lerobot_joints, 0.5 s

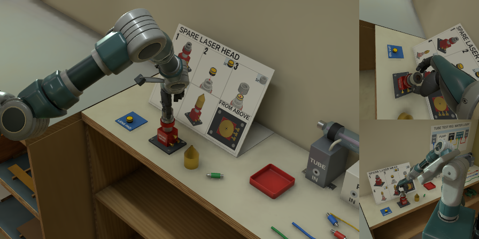R joints -32 133 -15 99 22 16 95, 514 -405 135, 0 0 -100, 95 33 0, 44, tips 15 17 124, 23 76 126, 6 77 125, -10 41 64, -22 40 58. Torso joints 728. Base. Camera -966 -790 1222, 78 18 -59, 24 -97 1
{"j1.pos": -32.2, "j2.pos": 133.4, "j3.pos": -14.7, "j4.pos": 99.0, "j5.pos": 22.0, "j6.pos": 15.6, "j7.pos": 94.7, "grip.pos": 46, "thumb_x.pos": 14.9, "thumb_y.pos": 17.1, "thumb_z.pos": 124.2, "index_x.pos": 23.2, "index_y.pos": 76.1, "index_z.pos": 125.7, "middle_x.pos": 6.5, "middle_y.pos": 76.6, "middle_z.pos": 124.9, "ring_x.pos": -9.9, "ring_y.pos": 40.6, "ring_z.pos": 64.1, "little_x.pos": -21.7, "little_y.pos": 39.7, "little_z.pos": 57.8, "t1.pos": 728.2, "forward.pos": 0.0, "left.pos": 0.0, "turn_left.pos": 0.0}

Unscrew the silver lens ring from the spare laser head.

{"j1.pos": -35.7, "j2.pos": 138.3, "j3.pos": -2.1, "j4.pos": 110.8, "j5.pos": 62.5, "j6.pos": -38.7, "j7.pos": 115.8, "grip.pos": 46, "thumb_x.pos": 14.7, "thumb_y.pos": 17.2, "thumb_z.pos": 124.2, "index_x.pos": 23.2, "index_y.pos": 76.0, "index_z.pos": 125.8, "middle_x.pos": 7.1, "middle_y.pos": 76.7, "middle_z.pos": 125.3, "ring_x.pos": -9.9, "ring_y.pos": 40.6, "ring_z.pos": 66.1, "little_x.pos": -21.5, "little_y.pos": 39.6, "little_z.pos": 58.1, "t1.pos": 729.0, "forward.pos": 0.0, "left.pos": 0.0, "turn_left.pos": 0.0}
